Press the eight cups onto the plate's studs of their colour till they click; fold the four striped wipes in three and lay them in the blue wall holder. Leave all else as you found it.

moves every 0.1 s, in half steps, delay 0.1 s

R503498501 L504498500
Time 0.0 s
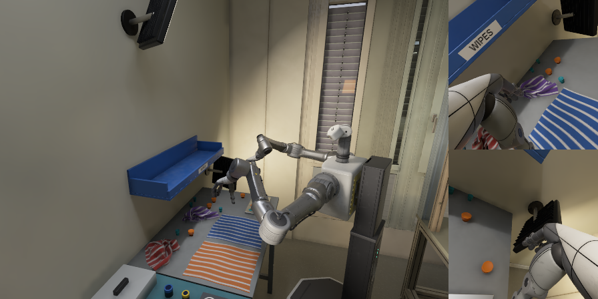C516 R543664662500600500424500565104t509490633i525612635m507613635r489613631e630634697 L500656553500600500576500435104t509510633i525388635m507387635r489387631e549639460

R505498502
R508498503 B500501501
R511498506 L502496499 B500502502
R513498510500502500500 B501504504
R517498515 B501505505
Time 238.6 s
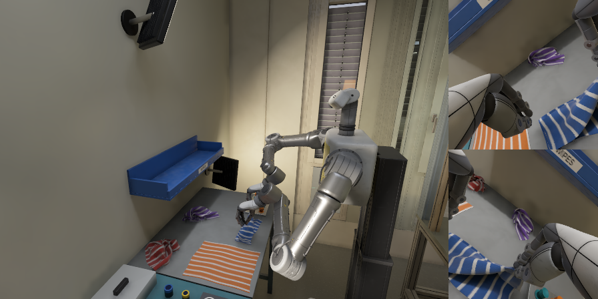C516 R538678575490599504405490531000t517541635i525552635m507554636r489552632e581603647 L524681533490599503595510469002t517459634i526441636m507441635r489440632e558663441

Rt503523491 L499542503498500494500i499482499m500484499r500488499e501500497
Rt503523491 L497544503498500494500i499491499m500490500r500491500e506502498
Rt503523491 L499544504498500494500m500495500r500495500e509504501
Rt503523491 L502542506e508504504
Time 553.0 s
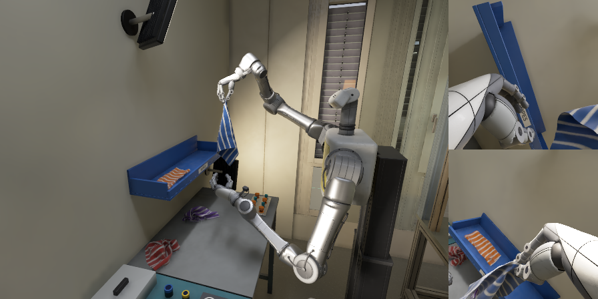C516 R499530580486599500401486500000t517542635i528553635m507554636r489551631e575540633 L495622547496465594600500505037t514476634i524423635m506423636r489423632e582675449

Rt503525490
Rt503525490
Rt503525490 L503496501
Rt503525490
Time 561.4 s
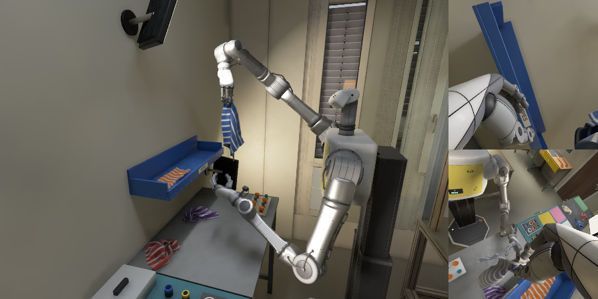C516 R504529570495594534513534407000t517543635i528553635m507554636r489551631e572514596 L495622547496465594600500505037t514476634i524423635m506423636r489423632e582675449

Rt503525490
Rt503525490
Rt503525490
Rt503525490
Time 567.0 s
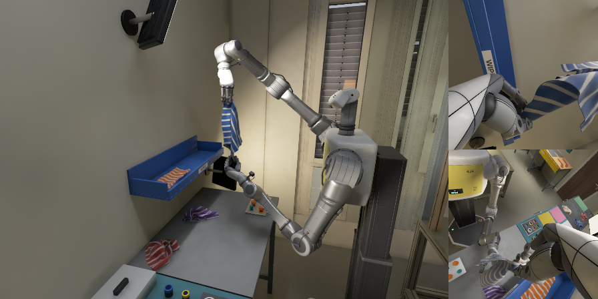C516 R504529571495594534513534407000t517543635i528553635m507554636r489551631e572514596 L511609583508448585600500491002t517460634i524438635m506445635r489444632e590675487

Rt503525490 Lt501495500i500505500
Rt503525490 Lt501494500i500506500
Rt503525490 Lt501496499i500506499
Rt503525490 Lt501494498i500504498
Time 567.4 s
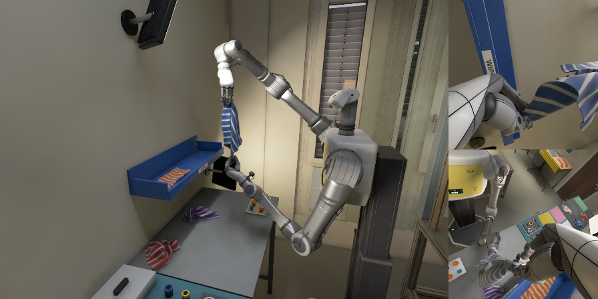C516 R504529571495594534513534407000t517543635i528553635m507554636r489551631e572514596 L511609583508448585600500491000t517459636i525443636m507446637r489448632e590675487

Rt503525490 Lt502485495i498507497m500506497
Rt503525490 Lt503477492i497511496m499508496
Rt503525490 Lt503474490i497513495m499509495
Rt503525490 Lt503474490i497514494
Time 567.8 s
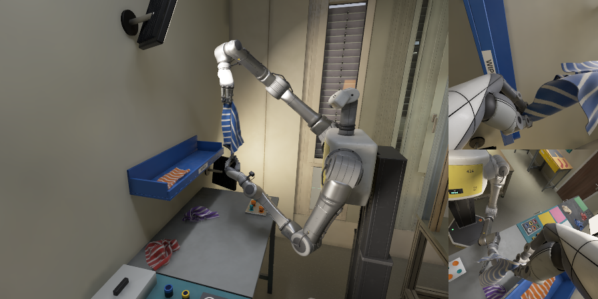C516 R504529571495594534513534407000t517543635i528553635m507554636r489551631e572514596 L511609583508448585600500491000t517457635i525444636m507447637r489448632e590675487

Rt503525490 Lt503475490
Rt503525490 Lt503475490
Rt503525490 Lt503475490
Rt503525490 Lt503475490
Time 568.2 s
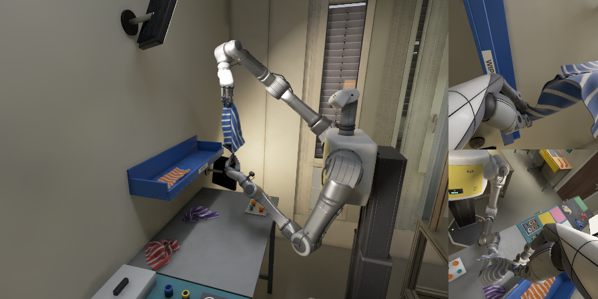C516 R504529571495594534513534407000t517543635i528553635m507554636r489551631e572514596 L511609583508448585600500491000t517457635i526444636m506447637r489448632e590675487

Rt503525490 Lt503475490
Rt503525490 Lt503475490
Rt503525490 Lt503475490
Rt503525490 L503498497t503475490
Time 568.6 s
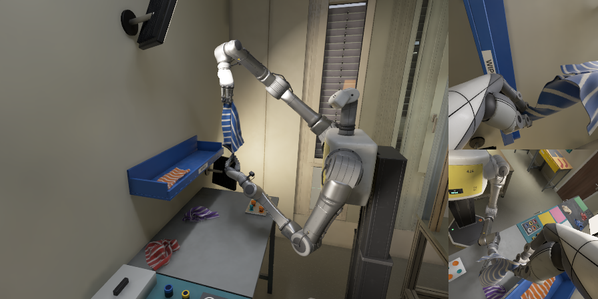C516 R504529571495594534513534407000t517543635i528553635m507554636r489551631e572514596 L511609583508448585600500491000t517457635i526444636m506447637r489448632e590675487

Rt503525490 Lt503475490
Rt503525490 Lt503475490
Rt503525490 Lt503475490
Rt503525490 Lt503475490
Rt503525490 Lt503475490
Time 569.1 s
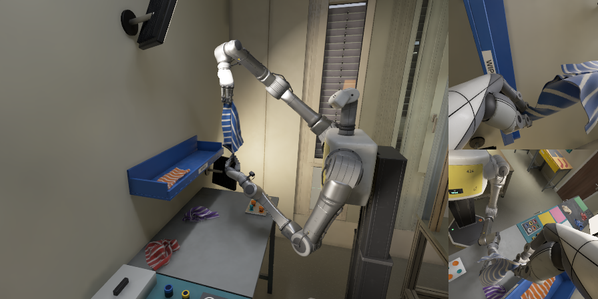C516 R504529571495594534513534407000t517543635i528553635m507554636r489551631e572514596 L511609583508448585600500491000t517456635i526444636m506447637r489448632e590675487

Rt503525490 Lt503475490
Rt503525490 Lt503475490
Rt503525490 Lt503475490
Rt503525490 Lt503475490
Rt503525490 Lt503475490
Rt503525490 Lt503475490
Rt503525490 Lt503475490
R505502503500502500500t503525490 L500496494494498500500t503475490
R506506506498508501500t503525490 L495492485487496500500t503475490
R506514513496514501500t503525490 L490486476480494503500t503475490
R508518516496518499500t503525490 L486482471472494503500t503475490
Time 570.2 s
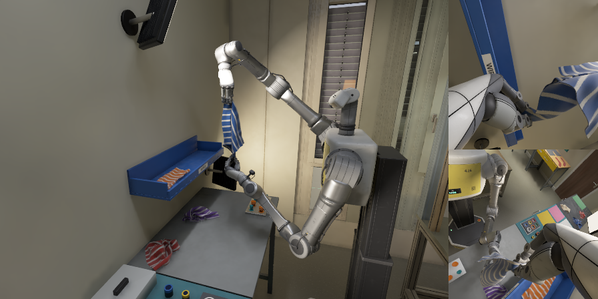C516 R505530572496594533509533406000t517543635i528553635m507554636r489551631e573514598 L510609581506453588600499493000t517456635i526444636m506447637r489448632e587675483

R506520519494518500500t503525490 L485480467468492504500t503475490
R506520519492518503500t503525490 L484480465470492504500t503475490
R508520518492520503500t503525490 L485480467470492504500t503475490e406454428
R511520522494520502500t503525490 L488480470467492503500t503475490e411448437
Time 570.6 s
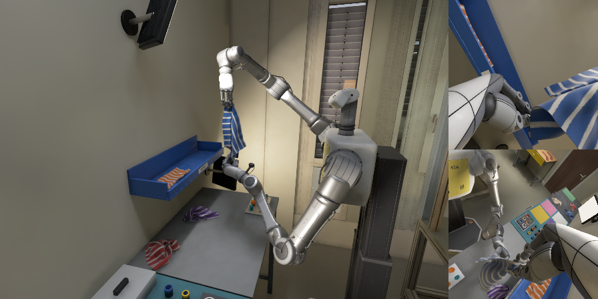C516 R505534576500596530497530405000t517543635i528553635m507554636r489551631e576516609 L506606575502473596600501499000t517456635i526444636m506447636r489448632e566670465

R511520522494520502500t503525490 L488480470467492503500t503476490e413440440
R509518520494520502500t503525490 L488480470468492504500t503476490e414432444
R506518519494520500500t503525490 L486478471468492504500t503476490
R506520519492520501500t503525490 L486480471467492503500t503476490
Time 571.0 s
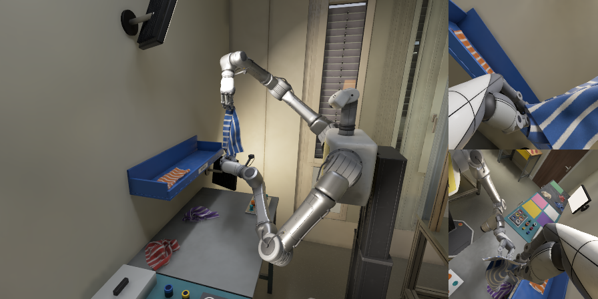C516 R507539580503597526482526405000t517543635i528553635m507553636r489551631e580517618 L503604569496496600600503504000t517456635i526444636m506447636r489448632e549658452

R507522521492520503500t503525490 L485480469467492503500t503476490
R509520522494520502500t503525490e521506533 L486480471468490504500t503476490
R509518522494520502500t503525490 L489478472468490504500t503476490
R509518520494520502500t503525490 L489480472467492503500t503476490e446418476
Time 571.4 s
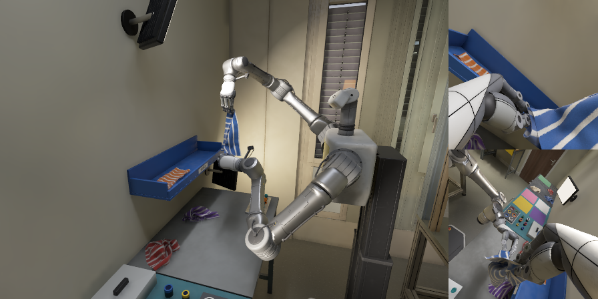C516 R508543584506598521468522408000t517543635i528553635m507553636r489551631e585519626 L499601563489518598599507510000t517456635i526444636m506447636r489448632e536644444

R509520520494520502500t503525490 L487480473467492503500t503476490
R507520521494520502500t503525490 L484480472467492503500t503476490
R507522521494520502500t503525490 L487478473467492503500t503476490
R508522518494520502500t503525490 L487478475467492503500t503476490
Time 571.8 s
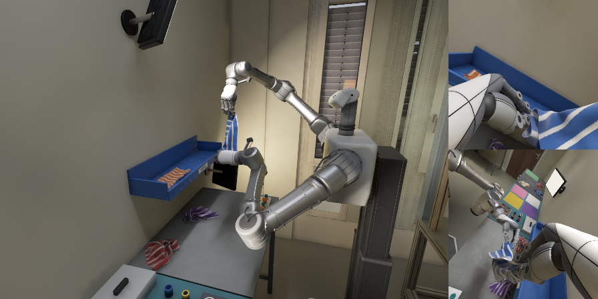C516 R508548588507598516455518412000t517543635i528553635m507553636r489551631e590521633 L496598557483540590598511513000t517456635i526444636m506447636r489448632e526628440

R508522516494520502500t503525490 L489472480467492503500t503476490e463418502
R507524515495518504500t503525490 L491466484468492504500t503476490
R504528513496520506500t503525490 L489460487468492504500t503476490
R503532509496520506500t503525490 L491456491467490503500t503476490
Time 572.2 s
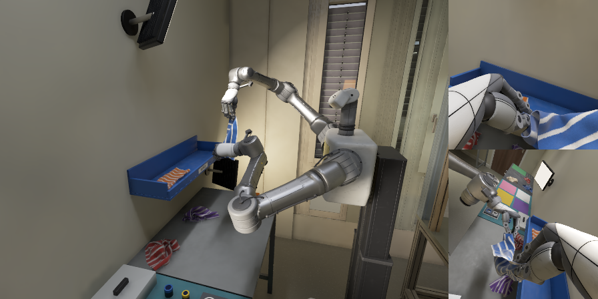C516 R509553592507599512443514419000t517543635i528553635m507553636r489551631e595523639 L492594552477558578597517516000t517456635i526444636m506447636r489448632e519612440

R503532508496520506500t503525490e519506519 L493452492467490503500t503476490e470400525
R503532508496518506500t503525490e521506518 L493452492467492503500t503476490e476398523
R504530507496518506500t503525490e518508517 L492452490467492503500t503476490e482408527
R504532505496520506500t503525490e516510518 L493452492467492503500t503476490e486422534
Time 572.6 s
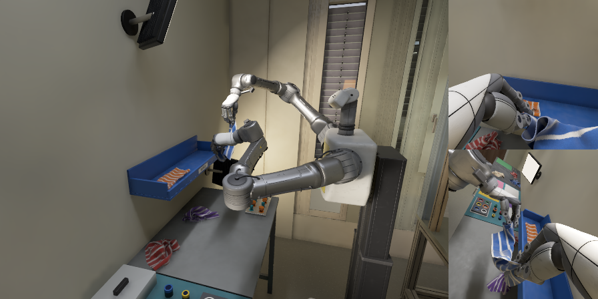C516 R509560593505600508432509427000t517543635i528553635m507553636r489551631e600524644 L490585550472574561596522518000t517456635i526444636m506448636r489448632e513593444

R502532506496520506500t503525490e516510516 L494452494468492504500t503476490e490426535
R503534508496520506500t503525490e516510516 L494454494468492504500t503476490e496416531
R503532508496520506500t503525490e515510514 L494456494467490503500t503476490e501406523
R502532506496520508500t503525490e515508512 L491452492469490502500t503476490e507398521
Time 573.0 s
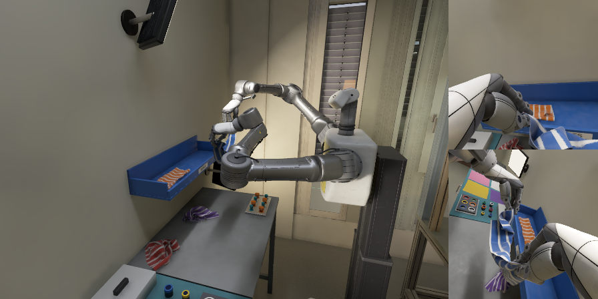C516 R509568595502600504422504438000t517543635i528553635m507553636r489551631e605526647 L488576548467585540594529517000t517456635i526444636m506448636r489448632e511577450

R504532505496520508500t503525490m499492496 L493452492469492502500t503476490e512400517
R504532505496518506500t503525490 L492454490468492504500t503476490e515408520
R502532506496518506500t503525490 L493454492468492504500t503476490e519412525
R500534506497520505500t503525490 L491456492470492504500t503476490e523414526
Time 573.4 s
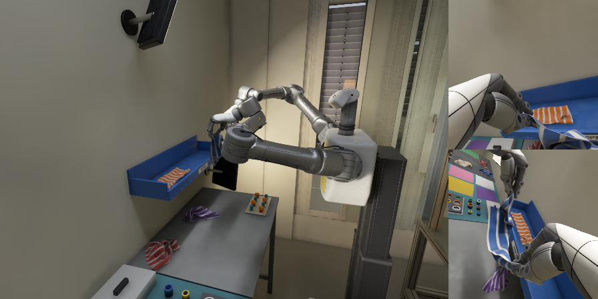C516 R509575596498600501414499449000t517543635i528553635m506553636r489551631e609527650 L485568545463591518592535516000t517456635i526444636m506448636r489448632e513556455

R500532506497520505500t503525490 L491456492469492502500t503476490e526418527
R502532506496520506500t503525490 L493456492469492502500t503476490e529424530
R504530505496518506500t503525490 L495458491472492503500t503476490e531430530
R503526503497516505500t503525490 L495464491474492504500t503476490e530438526
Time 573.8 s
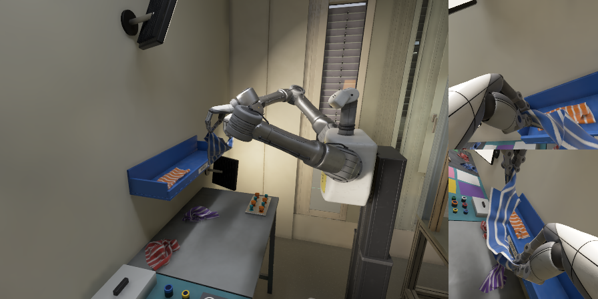C516 R508582598495600499408495462000t517543635i528553635m506553636r489551631e611528652 L483559543462592495591539513000t517456635i526444636m506448636r489448632e519538460

R503520501497512505500t503525490 L496470493480494503500t503476490e524452522
R502514499499508504500t503525490 L496480495486496503500t503476490e518466517
R501508497501506502500t503525490 L498488494t503476490
R501502496500502500500t503525490 L501496496498500501500t503476490
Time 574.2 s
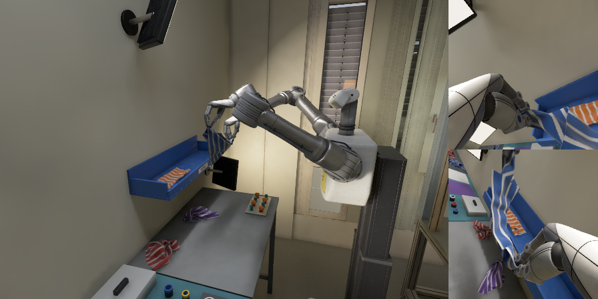C516 R508586599492600498405492470000t517543635i528553635m506553636r489551631e613529653 L482554542460590481590542512000t517456635i526444636m506448636r489448632e524527464

Rt503525490 L503498495t503476490
Rt503525490 Lt503476490
Rt503525490 Lt503476490
Rt503525490 Lt503476490
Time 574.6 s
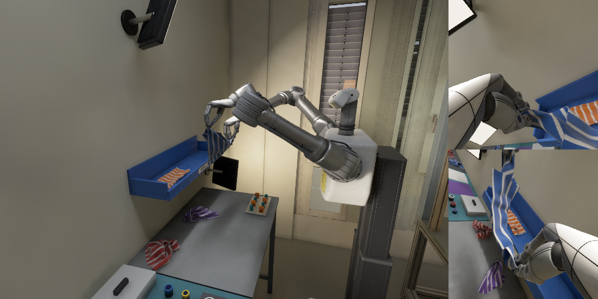C516 R508586599492600498405492470000t517543635i528553635m506553636r489551631e612530653 L482554542460590481590542511000t517456635i526444636m506448636r489448632e525527465

Rt503525490 Lt503476490
R501498496t503525490 Lt503476490
Rt503525490 Lt503476490
Rt503525490 Lt503476490
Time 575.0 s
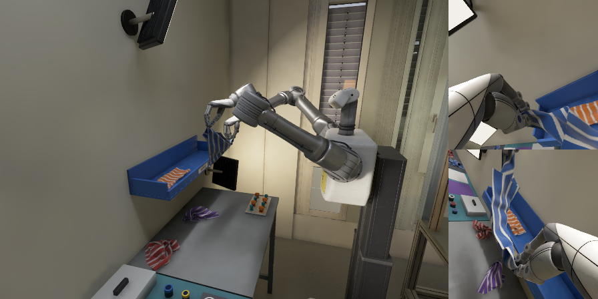C516 R508586599492600498405492470000t517543635i528553635m506553636r489551631e612530653 L482554542460590481590542511000t517456635i526444636m506448636r489448632e525527464

R501498497t503525490 Lt503476490
Rt503525490 Lt503476490
Rt503523491i494489495m500494496r500502500 Lt503476490
Rt500509496i497499499m501505499r500510501 Lt503476490
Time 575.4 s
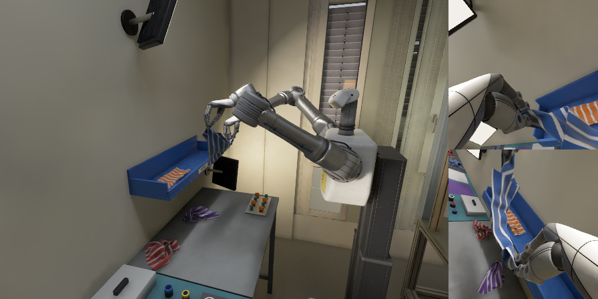C516 R508586599492600498405492470000t517543635i528553635m506553636r489551631e612530653 L482554542460590481590542511000t517456635i526444636m506448636r489448632e525527464

Rt498489499i498517501m501517500r500518501 Lt503476490
Rt497480499i500522500m500521500r500520500 Lt503476490
Rt496477500i500523499m499516499r500519499 Lt503476490
Rt498487500i499513499m499512500r500511499 Lt503476490
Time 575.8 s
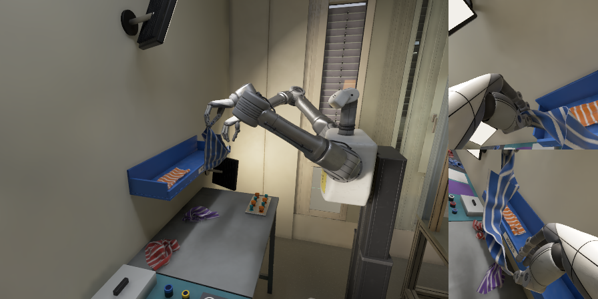C516 R508586599492600498405492470025t515530634i526571636m507571635r489571632e612530653 L482554542460590481590542511000t517456635i526444636m506448636r489448632e525527464

Rt499496500r500506500 Lt503476490
Ri499500500 Lt503476490
Lt503476490
Lt503476490
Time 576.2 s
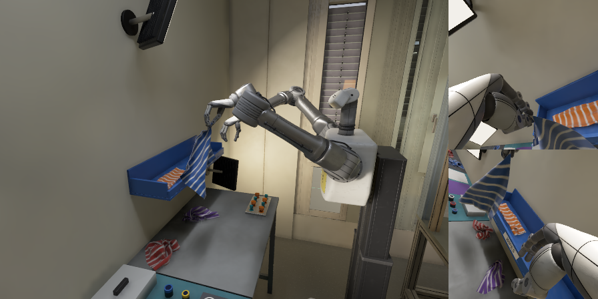C516 R508586599492600498405492470041t514522634i525579635m506579635r488580632e612530653 L482554542460590481590542511000t517456635i526444636m506448636r489448632e525527464

Lt503476490
Lt503476490
Lt503476490
Lt503476490
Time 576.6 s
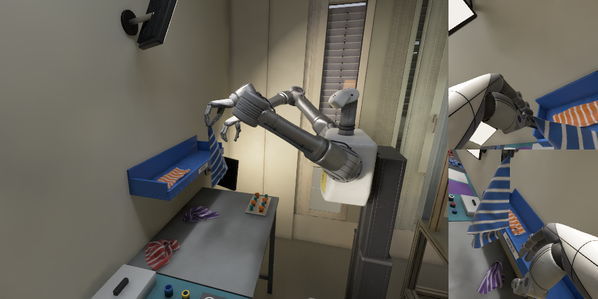C516 R508586599492600498405492470041t514522634i525579635m506579635r488580632e612530653 L482554542460590481590542511000t517456635i526444636m506448636r489448632e525527464

Lt503476490
Lt503476490
Re492510503 Lt503476490
Re485534513 Lt503476490
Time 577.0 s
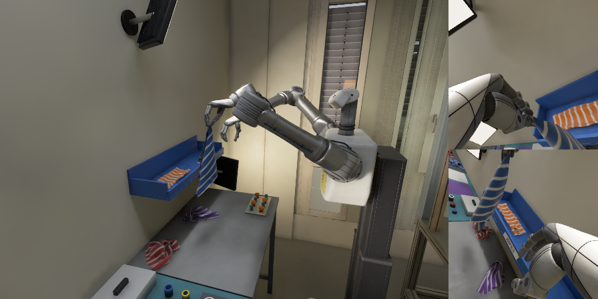C516 R508586599492600498405492470041t514522634i525579635m506579635r488580632e612530653 L482554542460590481590542511000t517456635i526444636m506448636r489448632e525527464

Re480558523 Lt503476490
R501498497e477568527 Lt503476490
Re476570523 Lt503476490
Re475570519 Lt503476490
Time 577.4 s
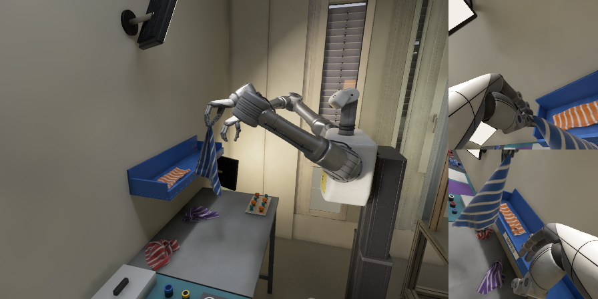C516 R508586599492600498405492470041t514522634i525579635m506580635r488580632e610539658 L482554542460590481590542511000t517456635i526444636m506448636r489448632e525527464

Re474574517 Lt503476490
Re470574512 Lt503476490
Re467580509 Lt503476490
Re463584504 Lt503476490
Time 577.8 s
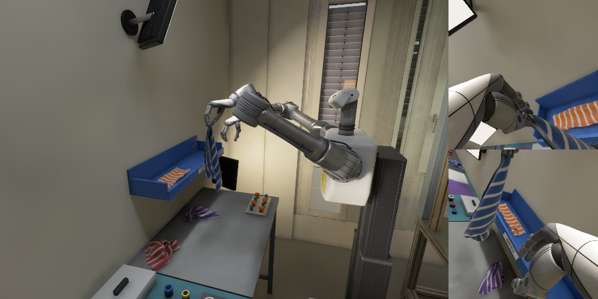C516 R508586599492600497405492470041t514522634i525579635m506580635r488580632e606553661 L482554542460590481590542511000t517456635i526444636m506448636r489448632e525527464

Re461584498 Lt503476490
Re457586491 Lt503476490
Re453590484 Lt503476490
Re450594477 Lt503476490e499502503
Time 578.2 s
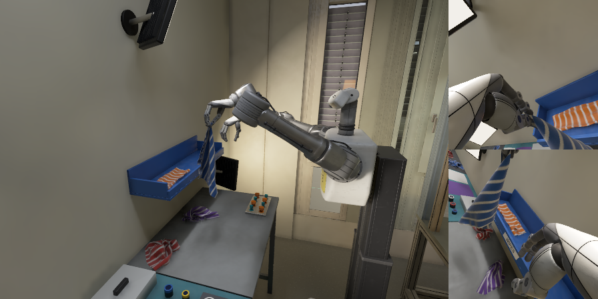C516 R508586599492600497405491470041t514522634i525579635m506580635r488580632e599570662 L482554542460590481590542511000t517456635i526444636m506448636r489448632e525527464

Re444596466 Lt503476490
Re441594456 Lt503476490
R503500495498504501500e459570465 Lt503476490
R505502496495508504500e484544482 Lt503476490
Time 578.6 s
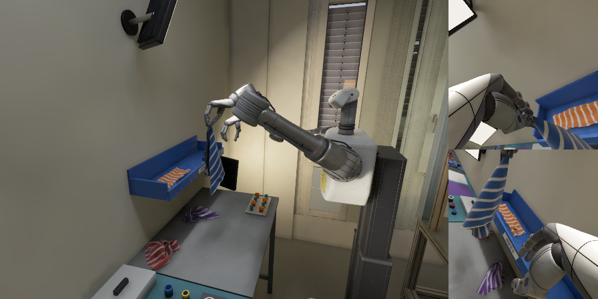C516 R508586599492600496405491471041t514522634i525579635m506580635r488580632e589590656 L482554542460590481590542511000t517456635i526444636m506448636r489448632e525526464

R508500499490514508500 Lt503476490
R513500500485520511500 Lt503476490
R513502502481524513500 Lt503476490
R511504503480526515500 Lt503476490
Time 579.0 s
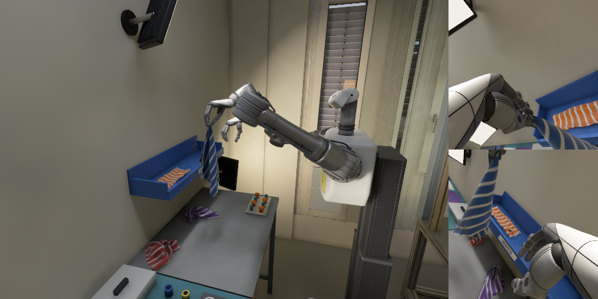C516 R509586599485598489403483483041t514522634i525579635m506580635r488580632e590598655 L482554542460590481590542511000t517456635i526444636m506448636r489448632e525526464

R511506501480526515500 Lt503476490
R511504501479524513500 Lt503476490
R511504501479524513500 Lt503476490
R513504500479524513500 Lt503476490
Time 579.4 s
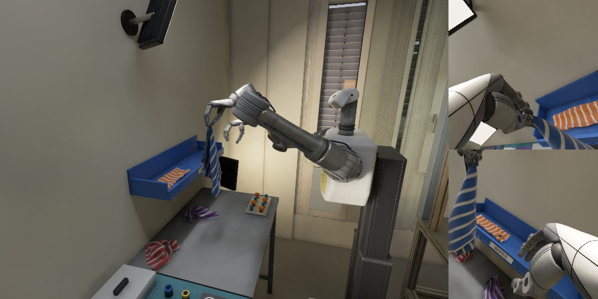C516 R510587600472593478404472505041t514522634i525579635m506580635r488580632e595607656 L482554542460590481590542511000t517456635i526444636m506448636r489448632e525526464

R513504500479524513500 Lt503476490
R513506500481524513500 Lt503476490
R511506501481526513500 Lt503476490
R510506499479526513500 Lt503476490
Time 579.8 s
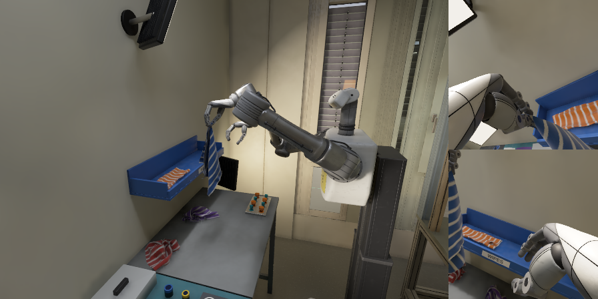C516 R512588600459586471410465526041t514522634i525579635m506580635r488580632e599616655 L482554542460590481590542511000t517456635i526444636m506448636r489448632e525526464

R512506498480524515500 Lt503476490
R512506498482524515500 Lt503476490
R512506498481526513500 Lt503476490
R511508494479526513500 Lt503476490
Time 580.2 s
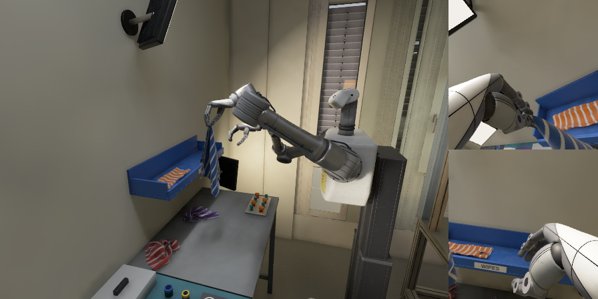C516 R513589601444576468420462547041t514522634i525579635m506580635r488580632e601626651 L482554542460590481590542511000t517456635i526444636m506448636r489448632e525526464

R507510489479524513500 Lt503476490
R505512484481524513500 Lt503476490
R506512479481526513500 Lt503476490
R506514479479526513500 Lt503476490
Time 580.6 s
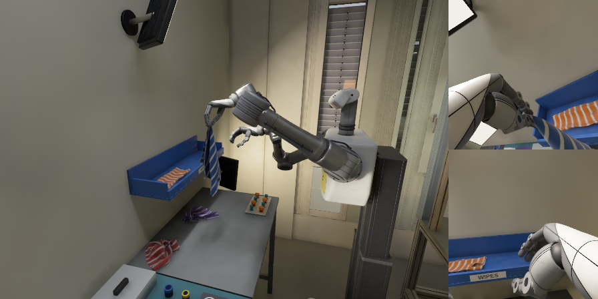C516 R514591599432566468434464566041t514522634i525579635m506580635r488580632e600635644 L482554542460590481590542511000t517456635i526444636m506448636r489448632e525526465

R505514477479524513500 Lt503476490
R505514477481524513500 Lt503476490
R505514477481526513500 Lt503476490
R505514477479526513500 Lt503476490
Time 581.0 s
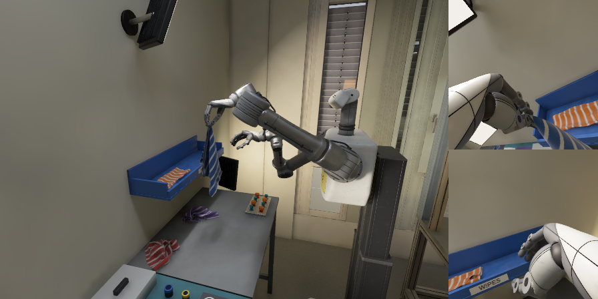C516 R515594596420554472451469581041t514522634i525579635m506580635r488580632e597645633 L482554542460590481590542511000t517456635i526444636m506448636r489448632e525526465

R504514475480524515500 Lt503476490
R504514475481524513500e491530446 Lt503476490
R503514478481524513500e489524447 Lt503476490
R503512478479524513500e489530434 Lt503476490
